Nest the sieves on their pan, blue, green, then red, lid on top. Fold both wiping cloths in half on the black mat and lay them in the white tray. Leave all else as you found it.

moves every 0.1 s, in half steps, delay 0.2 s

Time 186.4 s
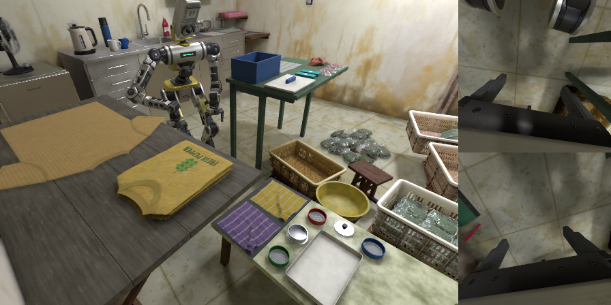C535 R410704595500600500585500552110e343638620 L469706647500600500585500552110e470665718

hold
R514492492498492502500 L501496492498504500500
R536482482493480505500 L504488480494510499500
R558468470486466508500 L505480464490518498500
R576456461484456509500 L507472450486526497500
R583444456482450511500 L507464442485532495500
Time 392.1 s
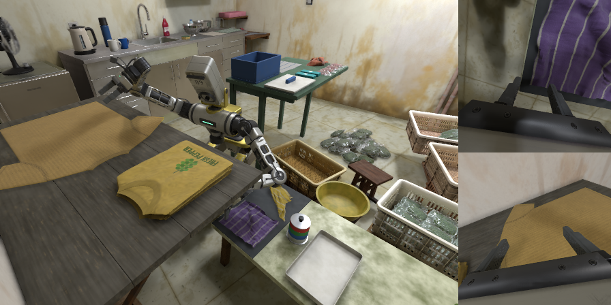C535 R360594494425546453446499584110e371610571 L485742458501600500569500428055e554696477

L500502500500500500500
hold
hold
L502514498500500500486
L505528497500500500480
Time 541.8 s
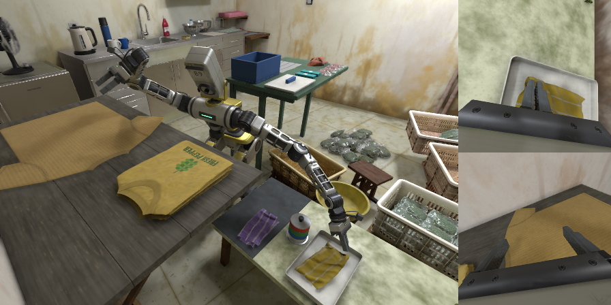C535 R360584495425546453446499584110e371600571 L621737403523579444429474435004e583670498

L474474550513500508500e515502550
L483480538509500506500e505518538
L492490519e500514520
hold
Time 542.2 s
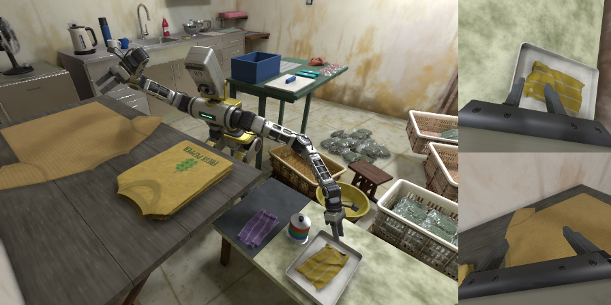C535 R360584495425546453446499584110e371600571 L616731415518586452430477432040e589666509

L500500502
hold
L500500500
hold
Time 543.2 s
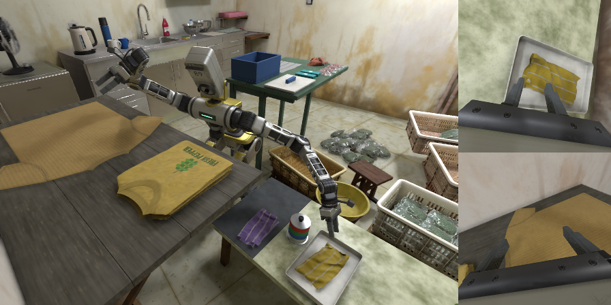C535 R360584495425546453446499584110e371600571 L611728416516586452430476433042e588671514

L400452481482500501500
L397464485484500501500
L394476491488500500505
L393494496492500499500
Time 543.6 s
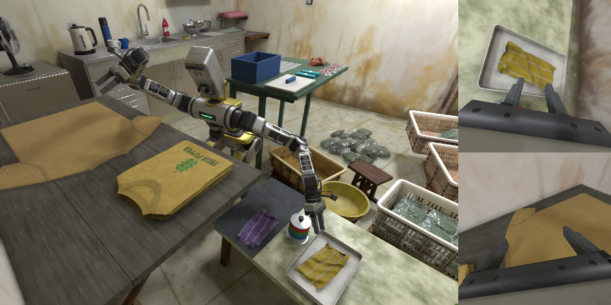C535 R360584495425546453446499584110e371600571 L589716412517578440430466437043e588674517

L392510502496500497500
L396530511503498496500
L401544518507498495504
L405552521509498494500e479510449
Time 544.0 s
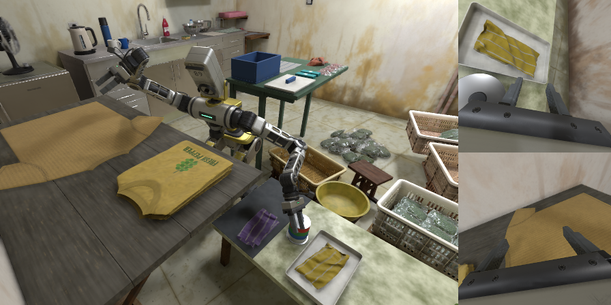C535 R360584495425546453446499584110e371600571 L566714411518574435430463439048e586676513

L408556524511498494500e469516446
L410560526515498495500e457528445
L410560526520496493503e442544449
L409560528526496491500e424560451
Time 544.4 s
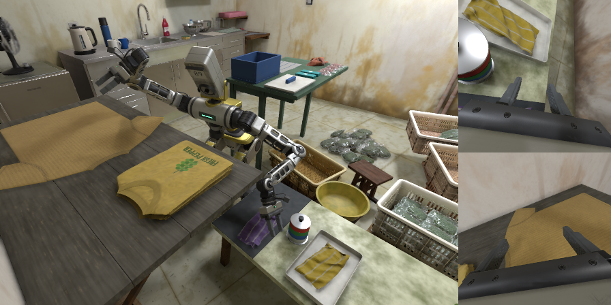C535 R360584495425546453446499584110e371600571 L545725416523577440430470435052e581678502

L409554528530498489500e413564455
L420546526528498491500
L437534521524498492500
L461520513517498495500
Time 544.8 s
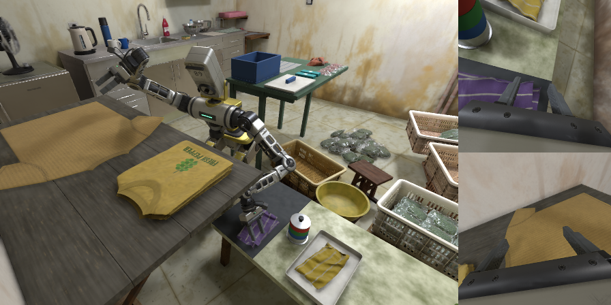C535 R360584495425546453446499584110e371600571 L525737421530584455430488429055e565690491

L480510507509500498500
L493504503
L498502502
hold
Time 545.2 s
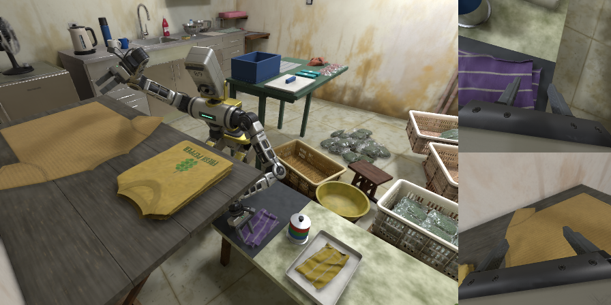C535 R360584495425546453446499584110e371600571 L516742425535588467431500428055e554695487

hold
L503514505500500500503
L504526511500500500504
L504530511
L503526507
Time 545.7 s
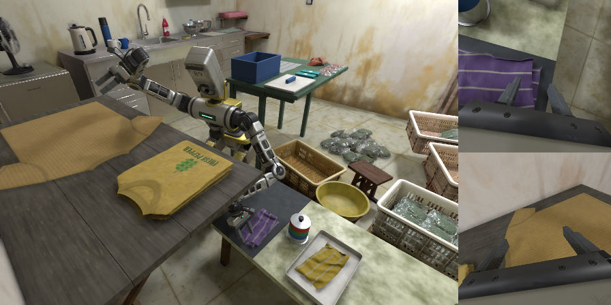C535 R360584495425546453446499584110e371600571 L516743425535588467431500428058e554695487

L501522504
L500518502
L500510500
L500504500500500500492
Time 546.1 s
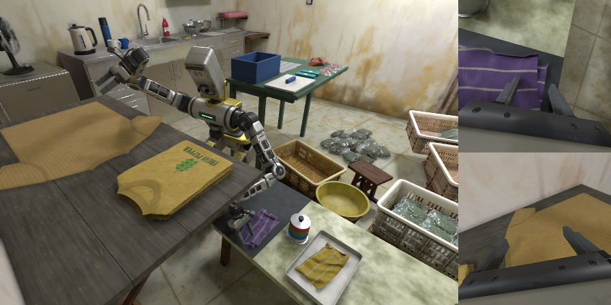C535 R360584495425546453446499584110e371600571 L516749427535588467431500428059e554697489

L496502497
L495502495502500500484
L493502493
L493502495
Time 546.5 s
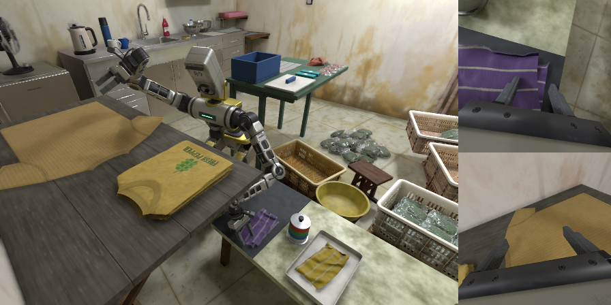C535 R360584495425546453446499584110e371600571 L516750427535588467431500428059e554697489

L495504495
L498506498498500502492
L502506502
L505506505500500500492
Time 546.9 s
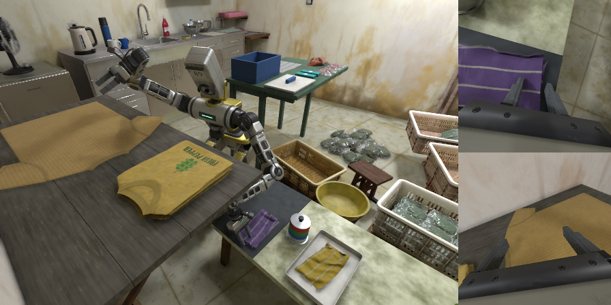C535 R360584495425546453446499584110e371600571 L515750426535588468431501428043e552697488

L507506507
L507506507500500502492
L508506510
L507506507502500500493
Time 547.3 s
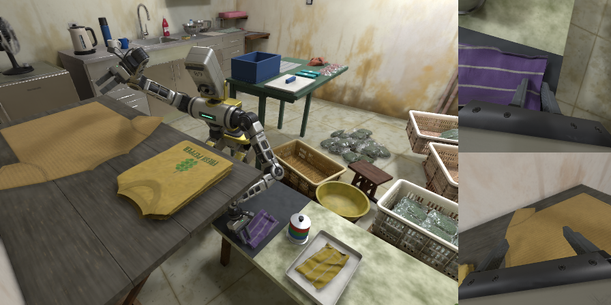C535 R360584495425546453446499584110e371600571 L516750426535588467431500428027e553697489

L508506510
L509506508502500500494
L508506510500500500494
L508506510
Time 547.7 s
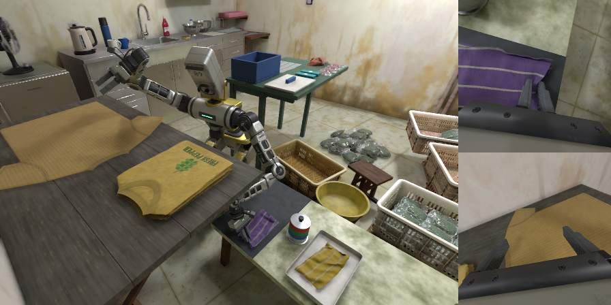C535 R360584495425546453446499584110e371600571 L517750427535588467431500428012e555697490

hold
hold
hold
L505498505
